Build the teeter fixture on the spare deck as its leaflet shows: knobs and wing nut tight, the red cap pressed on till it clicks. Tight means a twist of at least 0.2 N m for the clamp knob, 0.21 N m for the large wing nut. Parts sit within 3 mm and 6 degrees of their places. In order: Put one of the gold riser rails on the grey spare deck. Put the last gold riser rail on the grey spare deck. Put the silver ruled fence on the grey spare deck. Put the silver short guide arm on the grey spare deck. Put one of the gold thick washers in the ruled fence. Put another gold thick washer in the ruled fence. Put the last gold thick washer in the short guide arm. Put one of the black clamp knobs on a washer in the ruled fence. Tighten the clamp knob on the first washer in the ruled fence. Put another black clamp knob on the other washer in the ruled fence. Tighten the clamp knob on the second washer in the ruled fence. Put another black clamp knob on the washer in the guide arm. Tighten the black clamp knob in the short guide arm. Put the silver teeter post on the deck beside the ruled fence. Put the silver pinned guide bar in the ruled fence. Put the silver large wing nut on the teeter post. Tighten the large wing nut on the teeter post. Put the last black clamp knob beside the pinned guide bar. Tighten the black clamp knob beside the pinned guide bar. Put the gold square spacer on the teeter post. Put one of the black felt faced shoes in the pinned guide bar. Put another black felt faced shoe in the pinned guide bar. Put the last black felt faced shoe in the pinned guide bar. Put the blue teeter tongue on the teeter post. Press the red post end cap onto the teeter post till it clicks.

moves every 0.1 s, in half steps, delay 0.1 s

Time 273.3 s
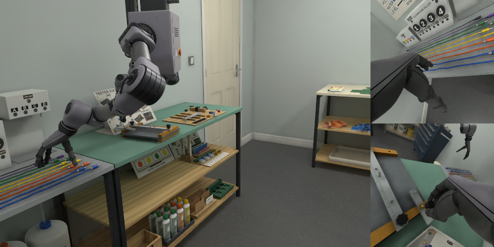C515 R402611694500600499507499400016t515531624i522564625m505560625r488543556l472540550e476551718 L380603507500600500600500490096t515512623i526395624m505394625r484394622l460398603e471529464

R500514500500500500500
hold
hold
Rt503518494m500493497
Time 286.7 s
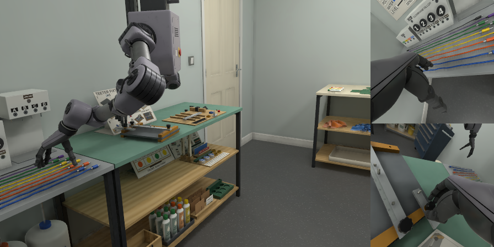C515 R403617692500600500507500400026t515526624i522567625m505568625r489540566l473538560e477556714 L380603507500600500600500490096t515512623i526395624m505394625r484394622l460398603e471529464

R500500500500508500500t501501500i500500499m500501500
R501500498500528500500t501506498i500499499m500498499r500500499l500500499
R501500498500556500500t501511497i500496499m500496498r500500497l500500497
R502500501500584500500t501514496i500494499m500494498
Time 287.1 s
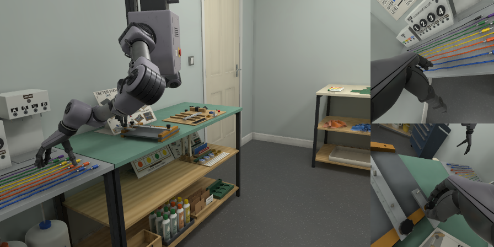C515 R403617692500600500496500400021t515528625i522564625m505565625r489540566l473538559e480553716 L380603507500600500600500490096t515512623i526395624m505394625r484394622l460398603e471529464

R501502498502602501500r500500497
R499502497500606500500t503513496i499493498m500494498r500500497l500500498
R500500496499606502500t503512497i499492498l500500498
R500500496498604504500r500500497l500500498
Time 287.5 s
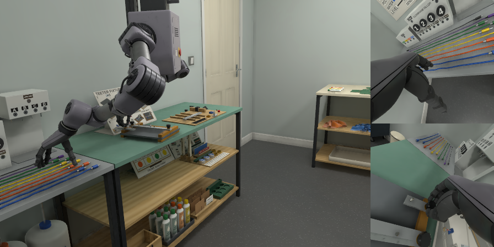C515 R403617692502600501433502426018t514531624i522564625m505564624r489540562l473538556e492539722 L380603507500600500600500490096t515512623i526395624m505394625r484394622l460398603e471529464

R498500495500608504500r500501497l500500498
R497500497501610503500
R496500498502612501500r500501498l500501498
R496500498502614501500
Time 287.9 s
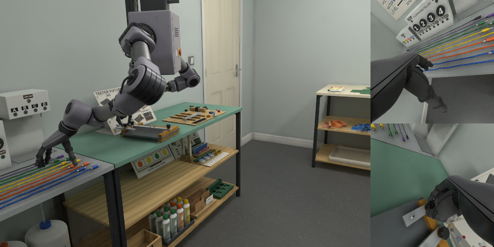C515 R403617692501600499400501495018t514530624i522563625m505563624r488541558l473538554e507555699 L380603507500600500600500490096t515512623i526395624m505394625r484394622l460398603e471529464

R496500498502612501500m500496499r500501498l500501498
R497500501503614499500
R497500501501612498500
R496500500501614498500r500501499l500501499
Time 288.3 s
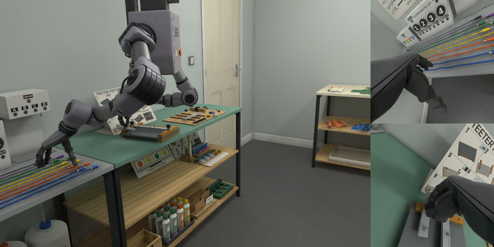C515 R403617692500600499429501570018t514530624i522563625m505563625r488542556l473539552e500574660 L380603507500600500600500490096t515512623i526395624m505394625r484394622l460398603e471529464

R497500501503614499500
R497500501503604499500
R497500501501584498500
R498500499501558498500
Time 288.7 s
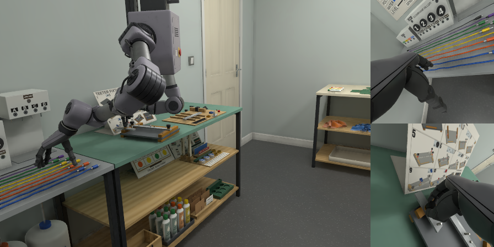C515 R402617693499600499501501600018t514530624i522563625m505563625r488543555l472540551e480580645 L380603507500600500600500490096t515512623i526395624m505394625r484394622l460398603e471529464

R498500499501528498500
hold
hold
Rt504511497i499494498
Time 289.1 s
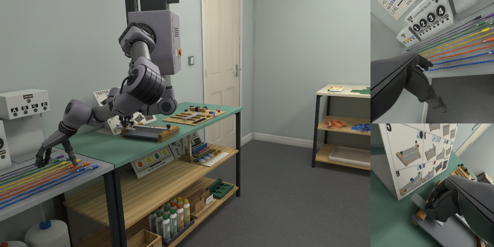C515 R402617693500600500527500596018t514530624i522563625m505563625r488543555l472540551e473582645 L380603507500600500600500490096t515512623i526395624m505394625r484394622l460398603e471529464

Rt502505499i500497499m500498499
Rt499500500i500499500m500499500
R498500499500498500500t499500500i500501500m500501500
R498500499500496500500t500499500
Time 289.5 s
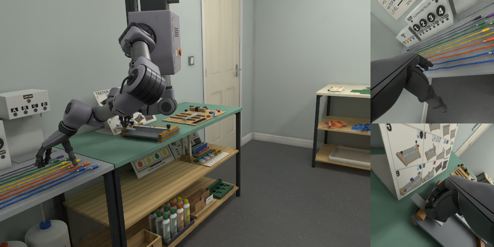C515 R402617693500600500527500596019t514529624i522564625m505564625r488543555l472540551e473582645 L380603507500600500600500490096t515512623i526395624m505394625r484394622l460398603e471529464

R500500500500478500500i500501500m500501500
R500500500500448500500t500499500i500501500m500501500
R501500498500422500500t500497500i500503500m500503500
R501500498500404500500
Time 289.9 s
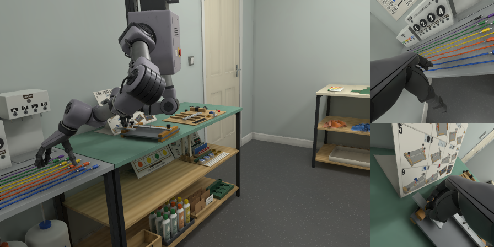C515 R402617692500600500508500600022t514528624i522565625m505566625r488543555l472540551e478581645 L380603507500600500600500490096t515512623i526395624m505394625r484394622l460398603e471529464

R501500498499392502500m500502500r500500501
R503500499499388502500t501499500r500498505l500499504
R504498500499388502500r500499505
R503498499499388502500r500499505l500499505
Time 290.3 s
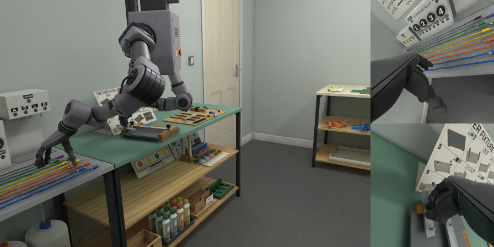C515 R402617692501600500437501577027t514526624i522568625m505568625r488542557l472540551e497576655 L380603507500600500600500490096t515512623i526395624m505394625r484394622l460398603e471529464

R503498499499386502500i500501500r500499506l500499505
R503498499497386501500
R502500501497388501500r500499504l500499503
R502500501497392501500
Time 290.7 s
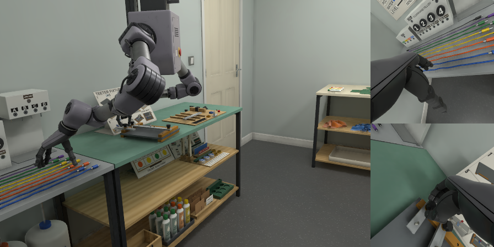C515 R403617692501600501400501505027t515526624i522568625m505568625r489540564l473538558e508559692 L380603507500600500600500490096t515512623i526395624m505394625r484394622l460398603e471529464

R502500501498396499500
R503500503498398499500
R500498504498398499500
R498498504499394497500
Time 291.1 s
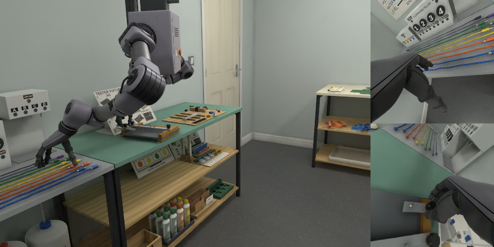C515 R403617692500600502427501432028t515526624i522569625m505568625r489540566l473538559e495540720 L380603507500600500600500490096t515512623i526395624m505394625r484394622l460398603e471529464

R500496500496392498500
R499496497496408498500
R500498500499432497500
R499500502499466497500
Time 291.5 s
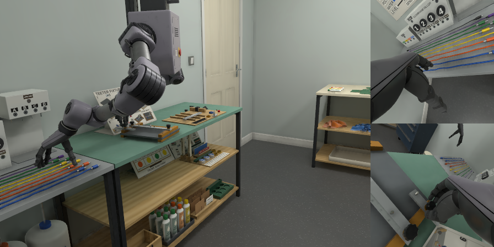C515 R403617692499600501492501400028t515526624i522569625m505568625r489540566l473538559e481551717 L380603507500600500600500490096t515512623i526395624m505394625r484394622l460398603e471529464

R501500503499488497500
hold
hold
R500500500501502498500t500503500i500498500m500498500
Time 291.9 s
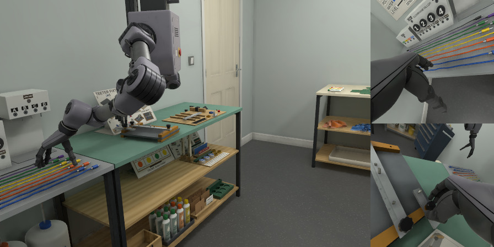C515 R403617693500600500507500400028t515525624i522569625m505568625r489540566l473538559e477556714 L380603507500600500600500490096t515512623i526395624m505394625r484394622l460398603e471529464

Rt500505500i500495500m500495500
R500500500500504500500
R500500500500512500500t500504500i500495500m500496500
R501500498500538500500t501504499i500500499m500500499
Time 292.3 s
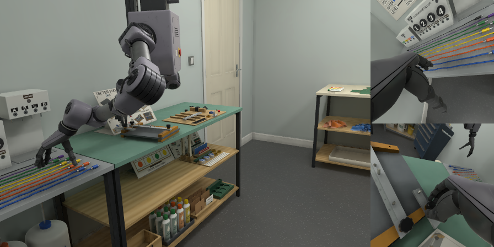C515 R403617693500600500506500400021t515528625i522565625m505564625r489540566l473538559e477555714 L380603507500600500600500490096t515512623i526395624m505394625r484394622l460398603e471529464

R501500498500566500500t501508498i500499499m500498498r500500497l500500498
R500502500502590501500t501509497i500499499m500497498
R500502500502602501500t501509497i500497499m500495498r500500497l500500497
R499500497499608502500t501509497i500495499m500494498r500500497
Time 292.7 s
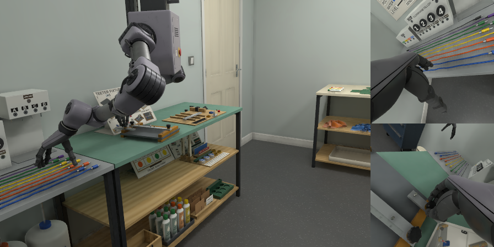C515 R403617693501600501463502407019t515531624i522564625m505565625r489540564l473538558e486545721 L380603507500600500600500490096t515512623i526395624m505394625r484394622l460398603e471529464

R498498495498606504500t501511497i500494499m500493498r500500497l500500498
R498498495500606504500l500500498
R497500497501608503500t502512497r500501497l500500498
R496500498501610503500l500501498
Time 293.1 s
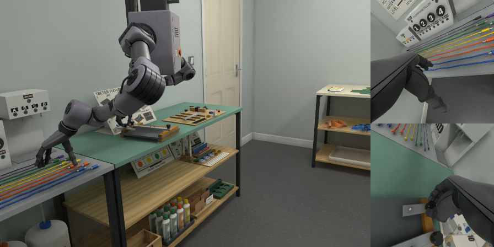C515 R403617692501600500408501462018t514531624i522563625m505564625r489540560l473538555e502545713 L380603507500600500600500490096t515512623i526395624m505394625r484394622l460398603e471529464

R496500498502614501500r500501497l500501498
R496500498502616501500
R496500500502614501500r500501498l500501498
R497500501503610499500
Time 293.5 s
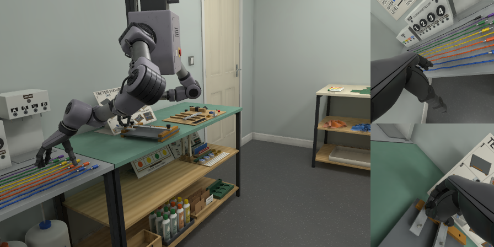C515 R403617692500600499409501542018t515530624i522563625m505564625r488541557l473539553e506568675 L380603507500600500600500490096t515512623i526395624m505394625r484394622l460398603e471529464

R497500501503612499500
R497500501501612498500
R497500501501612498500
R497500501502598496500
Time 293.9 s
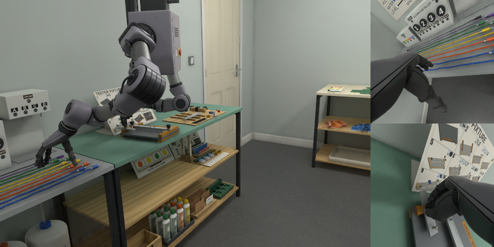C515 R402617692499600498469501595018t515530624i522563625m505564625r488542556l472539551e489579648 L380603507500600500600500490096t515512623i526395624m505394625r484394622l460398603e471529464

R497498501502580496500
R499498502501548498500
hold
hold
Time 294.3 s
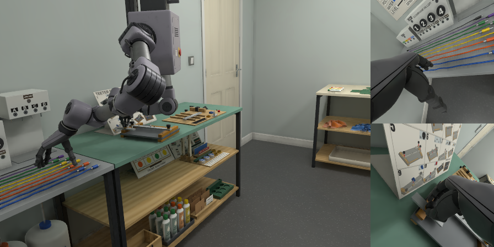C515 R402617693499600499526501597018t514530624i522563625m505564625r488542556l472539551e474581646 L380603507500600500600500490096t515512623i526395624m505394625r484394622l460398603e471529464

Rt502509498i500497499m500495498r500501500l500501499
R500500500500498500500t501504499i500499499m500498499
R500500500500496500500t500499500i500501500m500501500r500499500l500499500
R500500500500490500500r500499500l500499501
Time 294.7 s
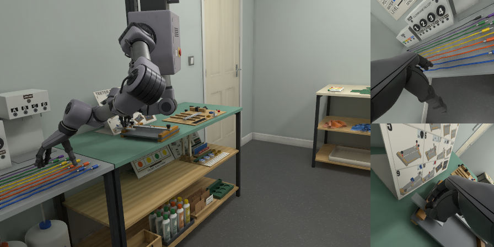C515 R402617693500600499526501596018t515530624i522563625m505564625r488543556l472540551e473582646 L380603507500600500600500490096t515512623i526395624m505394625r484394622l460398603e471529464

R498500499500466500500i500501500m500501500
R498500499500436500500t500499500i500501500m500501500
R503500499500412500500t500498500i500503500m500502500
R503500499500396500500i500502500m500502500
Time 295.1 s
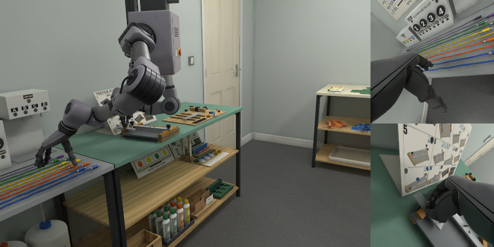C515 R402617692500600499501501600021t514529624i522565625m505566625r488542556l472539552e479581645 L380603507500600500600500490096t515512623i526395624m505394625r484394622l460398603e471529464

R503500499500390500500t500498500
R503500499499386502500
R503498499498386504500i500501500r500499505l500499504
R503498499499388502500l500499505
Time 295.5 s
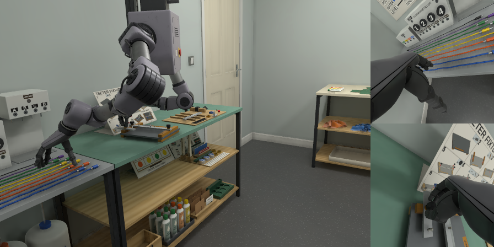C515 R402617692502600500429501570026t515526624i522566625m505568625r488542556l472539552e499575659 L380603507500600500600500490096t515512623i526395624m505394625r484394622l460398603e471529464

R503498499499388502500r500499505
R503498499497390501500i500501500r500499505l500499504
R504500500496390500500r500500505
R502500501496392498500
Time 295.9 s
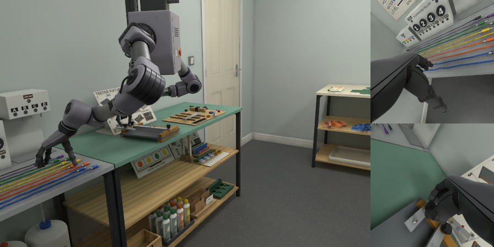C515 R403617692501600502400501495026t515526624i522567625m505568625r489540562l473538557e507557697 L380603507500600500600500490096t515512623i526395624m505394625r484394622l460398603e471529464

R501500503498396499500t500499500r500500502l500500501
R500500504498400499500
R500498504498396499500
R499496502496390498500
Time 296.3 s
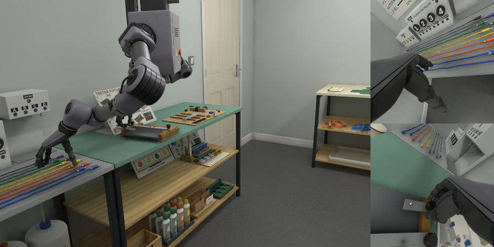C515 R403617692500600502433502426027t515525624i522568625m505568625r489540566l473537559e493540721 L380603507500600500600500490096t515512623i526395624m505394625r484394622l460398603e471529464

R499496497496398498500
R499498497496416498500
R500498500499448497500
hold
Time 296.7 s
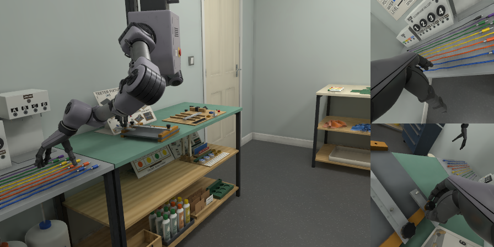C515 R403617692499600500497500400028t515525624i522568625m505568625r489540566l473537559e480553716 L380603507500600500600500490096t515512623i526395624m505394625r484394622l460398603e471529464

R501500503
hold
R500500500i500501500
Rt500504500i500498500m500496500
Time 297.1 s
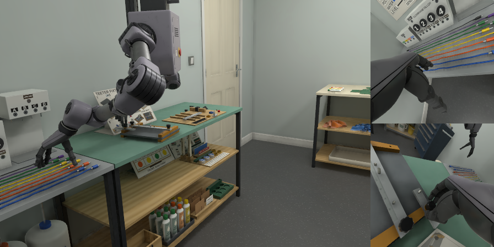C515 R403617693500600500507500400028t515525624i522568625m505568625r489540566l473537559e477556713 L380603507500600500600500490096t515512623i526395624m505394625r484394622l460398603e471529464

Rt500505500i500497500m500495500
R500500500500504500500
R500500500500508500500t500499500i500497500m500497500
R500500500500528500500i500497501m500499500
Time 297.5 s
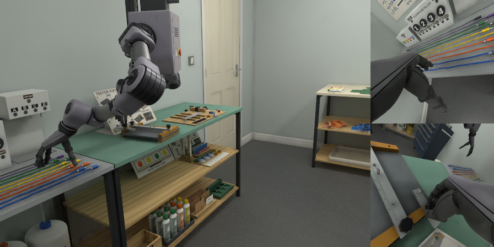C515 R403617693500600500505500400022t515528624i522566625m505564625r489540566l473537559e478555714 L380603507500600500600500490096t515512623i526395624m505394625r484394622l460398603e471529464

R501500498500558500500
R502502501500584500500t501505499i500501500m500498499
R500502500502602501500t501511498i500499499m500495498r500500498l500501498
R500500500502608501500t502515496i500496498m500492497r500500497l500500497
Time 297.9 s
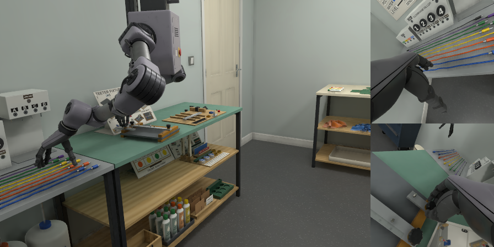C515 R403617693501600501459501409021t515528624i522565626m505564626r489540566l473537559e485546720 L380603507500600500600500490096t515512623i526395624m505394625r484394622l460398603e471529464

R500498496498606504500i500494498
R498498495498602504500t502512497i499493498m500492497r500500497l500500498
R498498495499606502500r500500497l500500498
R496498494501612503500l500500498
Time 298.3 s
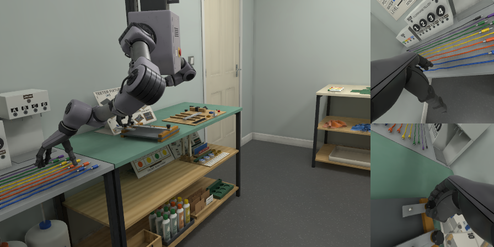C515 R403617692502600500407502464018t514530624i522564625m505563625r489540562l473538556e500544715 L380603507500600500600500490096t515512623i526395624m505394625r484394622l460398603e471529464

R497498497503616503500t502513496r500500497l500500498
R496498498502612501500
R496500498502614501500r500501497l500501498
R496498500502610501500
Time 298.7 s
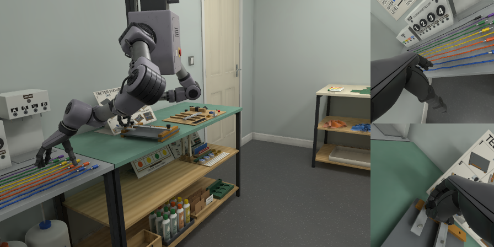C515 R403617692501600499411501546018t514530624i522564625m505563625r489540559l473538554e507567678 L380603507500600500600500490096t515512623i526395624m505394625r484394622l460398603e471529464

R496498500503612499500
R496498500503614499500t503513496r500501498l500501499
R496498500503614499500
R495498502503602499500
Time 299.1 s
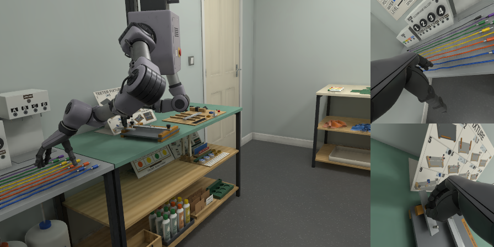C515 R403617692500600499473501596018t514530624i522564625m505563625r488541557l473539552e490578649 L380603507500600500600500490096t515512623i526395624m505394625r484394622l460398603e471529464

R495498502501586498500i500495499r500502499l500501499
R497498501501558498500
R497498501501528498500
hold
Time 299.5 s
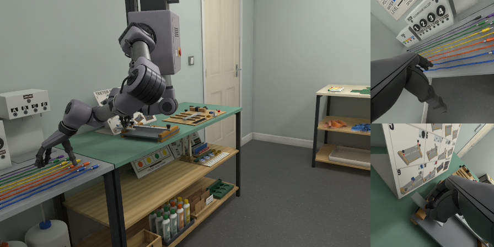C515 R403617692500600499526501596018t514530624i522564625m505562625r488543555l472540551e474581645 L380603507500600500600500490096t515512623i526395624m505394625r484394622l460398603e471529464

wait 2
Rt502507499i500497499m500497499
R497498501500498500500t501500500i500499500m500499500
R497498501500496500500t500499500i500501500m500501500
R497498501500490500500i500501500
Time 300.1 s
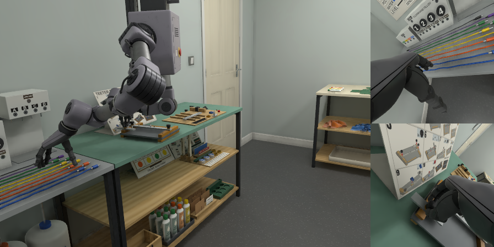C515 R402617692500600499527501596019t514529624i522564625m505563625r488543555l472540551e473582646 L380603507500600500600500490096t515512623i526395624m505394625r484394622l460398603e471529464

R497498501500464500500t500500499i500501500m500501500
R498500499500434500500t500499500i500502500m500501500
R501502498500410500500t500498500i500503500m500502500
R502500496499398502500t500498500m500502499
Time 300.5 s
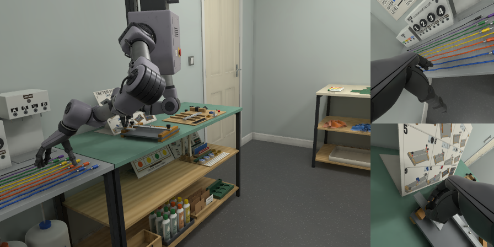C515 R402617693501600499500501600022t514528624i522565625m505565626r488543555l472540551e479581645 L380603507500600500600500490096t515512623i526395624m505394625r484394622l460398603e471529464

R503498499499390502500t500499500m500502499r500499501l500500501
R503500499501388503500m500502500r500498505l500499504
R503500499499386502500t501500500r500499505l501497505
R503498499497390501500r500499505l501498506
